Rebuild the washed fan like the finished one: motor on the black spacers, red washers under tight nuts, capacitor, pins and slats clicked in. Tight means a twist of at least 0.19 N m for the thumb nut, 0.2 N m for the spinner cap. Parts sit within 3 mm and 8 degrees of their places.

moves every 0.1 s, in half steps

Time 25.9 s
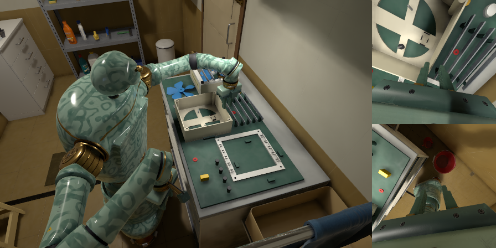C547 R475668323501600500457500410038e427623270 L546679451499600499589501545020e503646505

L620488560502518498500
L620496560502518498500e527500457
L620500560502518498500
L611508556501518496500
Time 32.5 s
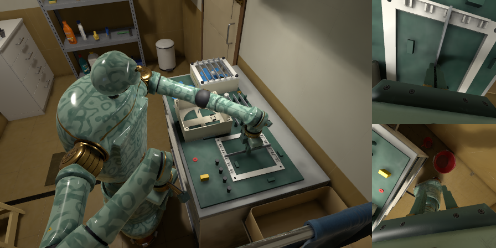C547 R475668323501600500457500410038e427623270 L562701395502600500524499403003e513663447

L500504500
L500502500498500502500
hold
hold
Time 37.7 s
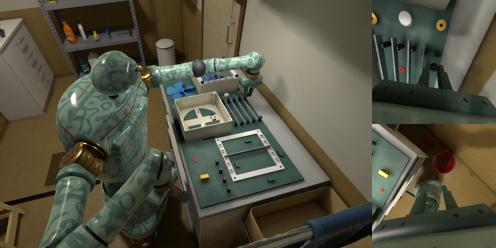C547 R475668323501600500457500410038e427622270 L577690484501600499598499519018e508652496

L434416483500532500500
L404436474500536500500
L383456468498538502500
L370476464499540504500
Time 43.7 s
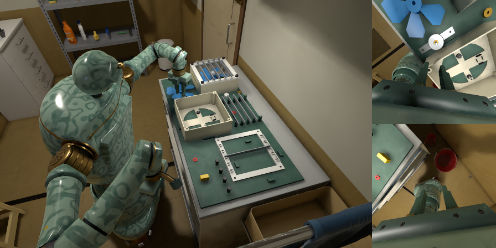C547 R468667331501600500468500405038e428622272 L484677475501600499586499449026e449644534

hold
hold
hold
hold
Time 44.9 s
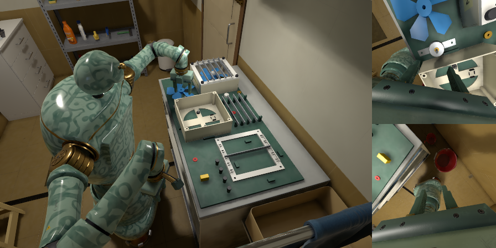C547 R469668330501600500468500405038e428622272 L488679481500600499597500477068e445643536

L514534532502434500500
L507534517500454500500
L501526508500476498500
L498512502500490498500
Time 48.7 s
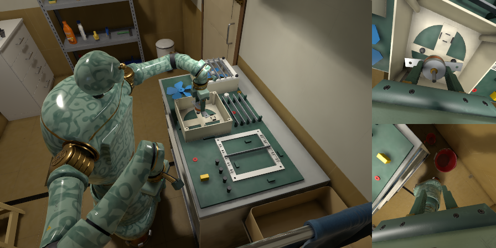C547 R470668330501600500468500405038e428623272 L510685452500600500531500405053e476649514

L514558473500550500500
L504540489500528500500
L500520498500512498500
hold
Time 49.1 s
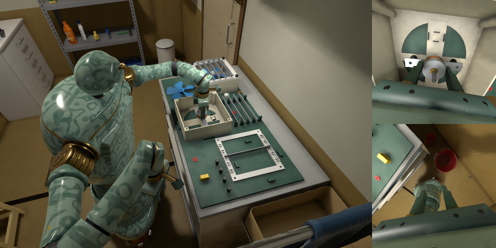C547 R469668330501600500468500405038e428623272 L511693450501600500513500401053e477658510

hold
hold
L498498500
L498502500
L498504500
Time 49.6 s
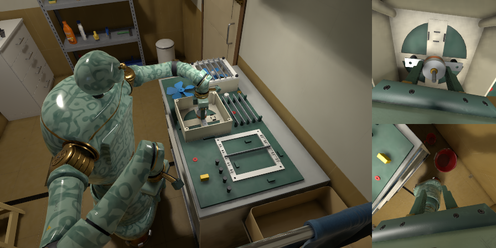C547 R469668330501600500468500405038e428623272 L511693450501600500513500401053e477659510

L498506500
L498506500
L498508500
L500508500
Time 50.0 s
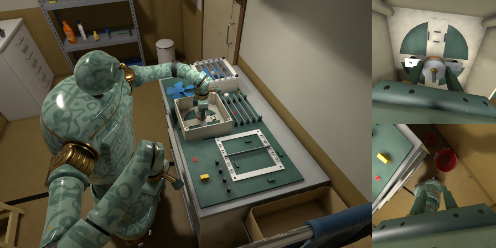C547 R469668330501600500468500405038e428623272 L511696450500600500513500401053e477661510

L500506500
L498506500
L498506498
L498506500
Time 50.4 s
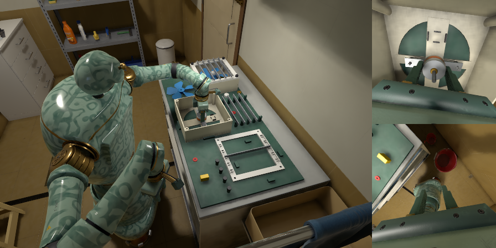C547 R469668330501600500468500405038e428623272 L511698450501600500513500401053e476662510

L498506500
L498506500
hold
hold
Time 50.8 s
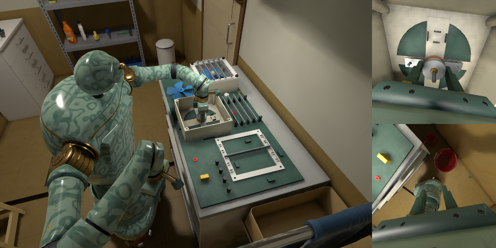C547 R469668330501600500468500405038e428623272 L511699450501600500513500401053e476663510

L500500500500500502513
hold
L498500500500500500500
hold
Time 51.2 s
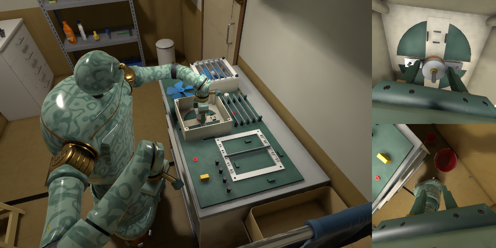C547 R469668330501600500468500405038e428623272 L511699450500600500513500401066e476663510

L498496500
L500482500
L500462500500500500495
L499432492500502500500
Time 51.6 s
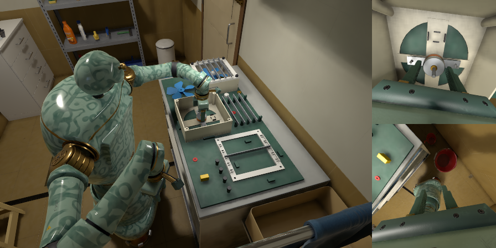C547 R469668330501600500468500405038e428623272 L511694450500600500513500401061e477660510

L495410481500506500494
L492412453500510500500e534418472
L487428423500510500492
L482454394500512500500
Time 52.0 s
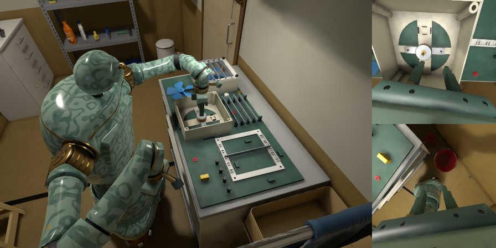C547 R469668330501600500468500405038e428622272 L509677438501600500506500400047e484645504

L478480374500512502493
L479504366500512502500
L479522366498514500496
L477540370498514498500e528538381
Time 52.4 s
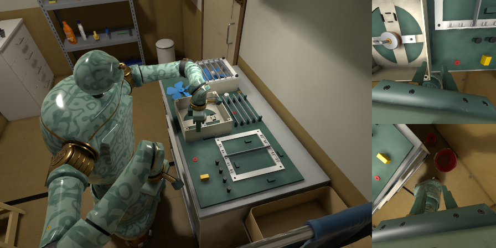C547 R469668330501600500468500405038e428622272 L505679410499600500497500400036e493642482

L478556376498512498500
L481572392498512500500
L485578413498512500500
L489570449498508498500
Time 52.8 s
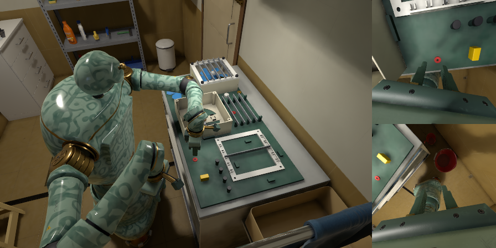C547 R469668330501600500468500405038e428622272 L501693389499600501488501401036e495653460

L494552479496504499500
L499528496
hold
hold
hold
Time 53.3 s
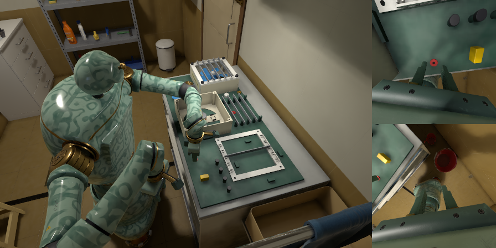C547 R469668330501600500468500405038e428623272 L501699388499600499487499401036e493660458

L498512500
L498526500
L498532500
L498530500
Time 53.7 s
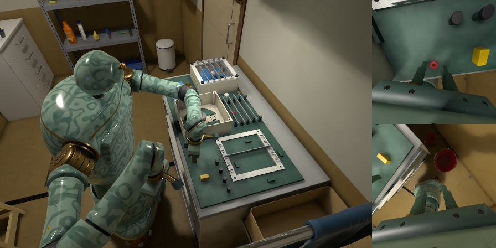C547 R469668330501600500468500405038e428623272 L501703388499600499487499401036e492663458

L498518500
L498506500
hold
L498500500500502500481
hold
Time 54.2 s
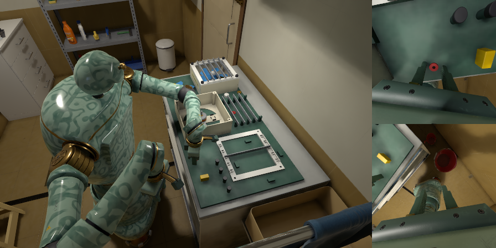C547 R469668330501600500468500405038e428623272 L501705388500600499487499401036e492665458

hold
hold
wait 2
L500484500e502494498
L500466502500498500500e506478499
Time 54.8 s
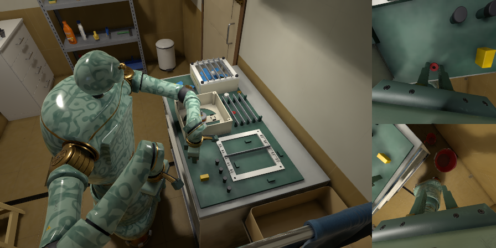C547 R469668330501600500468500405038e428623272 L501704388499600499487499401021e492665458

L502442512500494500500e512454508
L507426527500490500500e516438524
L515420554500484500500e515430550
L524422581502480500500e507432574
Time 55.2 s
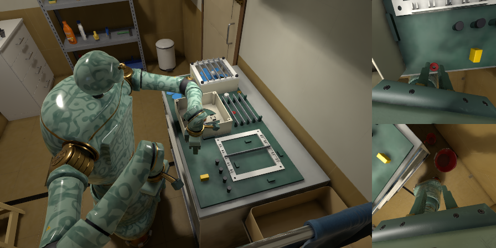C547 R469668330501600500468500405038e428623272 L502691394500600499493499400021e495654464

L530432602502478500500
L531446610500478502500
L532466616500478502500
L535482618500480502500
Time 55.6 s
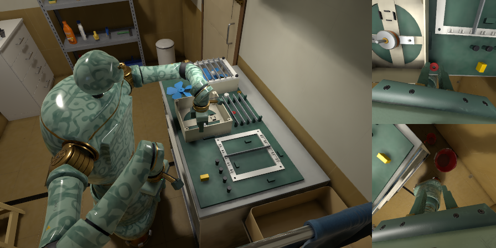C547 R469668330501600500468500405038e428622272 L509679416500600499509499400021e493644484

L531508606502482500500
L523534585502482500500e471534564
L516560556502484500500
L509574531500486500500
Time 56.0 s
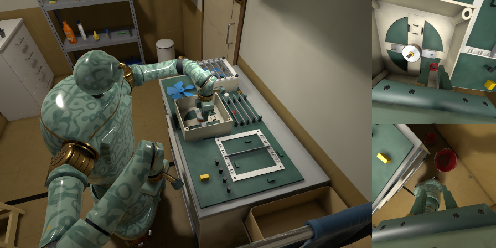C547 R469668330501600500468500405038e428622272 L514685434500600499522499402021e487650498

L502564514
L499544504
L498522500
hold
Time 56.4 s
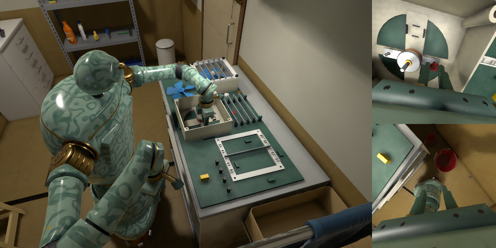C547 R469668330501600500468500405038e428622272 L515696436500600499525499403021e485657499

hold
hold
L500500500
L500502500
L500506500
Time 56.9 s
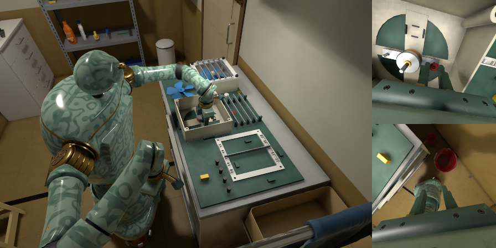C547 R469668330501600500468500405038e428622272 L515696436500600499525499403021e485657499

L498508500
L498510500
L500510500
L500510500
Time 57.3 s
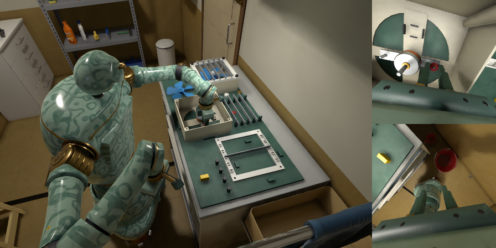C547 R469668330501600500468500405038e428622272 L515698436500600499525499403021e484659499

L500510500
L498510500
L498510500
L498508500
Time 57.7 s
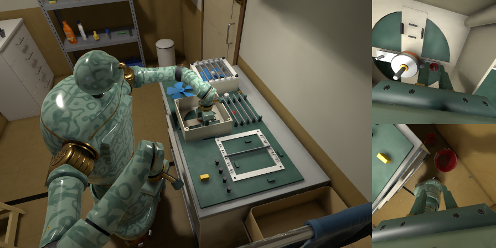C547 R469668330501600500468500405038e428622272 L515701436500600499525499403021e484660499

hold
hold
hold
L500498500500500500510
L500498500500500500508
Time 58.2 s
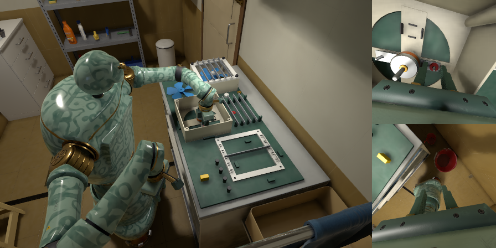C547 R469668330501600500468500405038e428622272 L515701436500600499525499403030e484661499

hold
hold
L498494500
L498482500
L500462500
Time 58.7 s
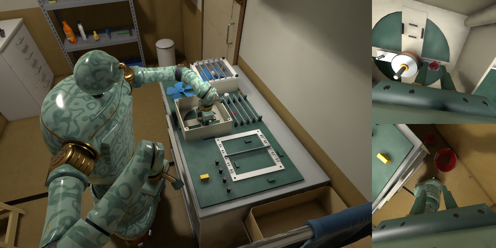C547 R469668330501600500468500405038e428622272 L515700436500600499525499403029e484660499

L500444500
L498440500
L498454502
L498472500
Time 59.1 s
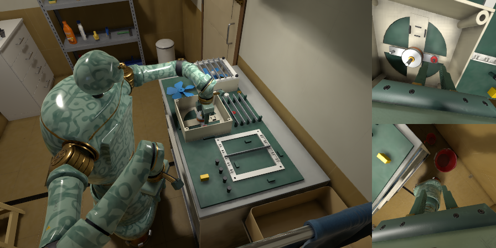C547 R469668330501600500468500405038e428622272 L515689436500600499525499403029e486651500

hold
L500496500
hold
hold
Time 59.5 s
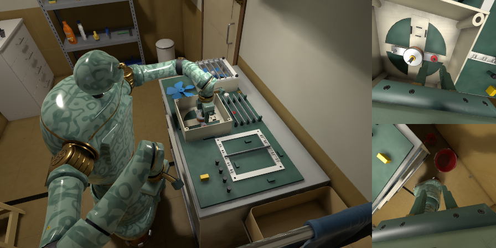C547 R469668330501600500468500405038e428622272 L515687436500600499525499403029e486650500

B501501500
B505502500
B510505500
B515507500
